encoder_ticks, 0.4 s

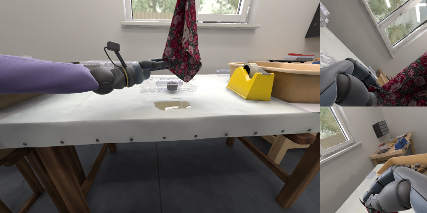R joints 103 11 -59 92 8 -114 139, 694 -110 1101, 88 20 -43, 22 -98 -1, 0, tips 18 39 106, 26 42 107, 7 42 107. L joints 86 19 -89 70 55 18 113, 685 -60 885, -11 -99 12, -99 11 -1, 0, tips 16 -34 106, 26 -42 107, 7 -42 107. Torso joints 167. Head -5 23. Camera 281 -7 909, 92 -7 -40, -8 -100 0
3221,2174,1382,3095,2144,747,3626,0,18,39,106,26,42,107,7,42,107,3029,2264,1030,2848,2668,2256,3338,0,16,-34,106,26,-42,107,7,-42,107,167,1996,2310

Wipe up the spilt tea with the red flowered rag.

3221,2174,1382,3095,2144,747,3626,0,22,72,86,26,19,91,7,28,99,3029,2264,1030,2848,2668,2256,3337,0,21,-67,86,26,-18,91,7,-27,99,167,1996,2311
